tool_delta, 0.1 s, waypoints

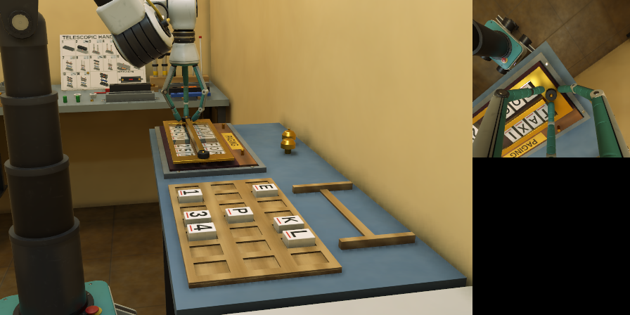R -141 314 1433, 0 100 0, 83 0 55, 34, tips 0 -23 199, 21 11 199, -21 12 199. Base. Camera 360, 0 29 96, 100 0 0

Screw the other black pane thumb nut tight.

R500501488500499439502t500500500i501501501m500500500 B500500500
